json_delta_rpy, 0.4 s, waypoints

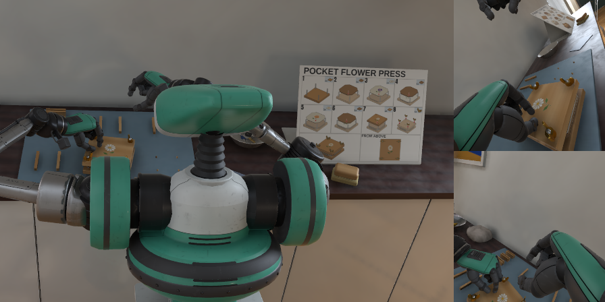R 529 135 246, 22 56 -80, 84 31 45, 17, tips 15 24 125, 15 69 125, 6 44 75, -10 40 66, -21 39 59. L 555 237 70, 22 -33 -92, -50 77 -40, 0, tips 15 -36 123, 16 -58 126, 6 -44 74, -10 -40 66, -22 -39 59. Base. Camera -918 218 1184, 78 -19 -60, -15 -98 12

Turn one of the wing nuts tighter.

{"right": {"position": {"x": -22.7, "y": -33.3, "z": -68.0}, "rotation": {"roll": -19.2, "pitch": 11.8, "yaw": 1.2}, "thumb": {"thumb_x": 0.1, "thumb_y": 0.2, "thumb_z": 0.0}, "index": {"index_x": -0.1, "index_y": -0.3, "index_z": 0.0}, "middle": {"middle_x": -0.1, "middle_y": 0.0, "middle_z": -0.3}, "ring": {"ring_x": 0.1, "ring_y": 0.0, "ring_z": -0.2}, "little": {"little_x": 0.2, "little_y": 0.0, "little_z": 0.0}}, "left": {"position": {"x": -1.0, "y": 0.9, "z": -10.5}, "rotation": {"roll": 0.1, "pitch": 0.4, "yaw": -0.1}, "grip": 0.23, "thumb": {"thumb_x": -0.9, "thumb_y": 22.6, "thumb_z": 3.2}, "index": {"index_x": -0.5, "index_y": 0.0, "index_z": -0.7}, "middle": {"middle_x": 0.0, "middle_y": -0.1, "middle_z": -0.3}, "ring": {"ring_x": 0.0, "ring_y": 0.1, "ring_z": 0.3}, "little": {"little_x": 0.3, "little_y": 0.4, "little_z": -0.1}}}
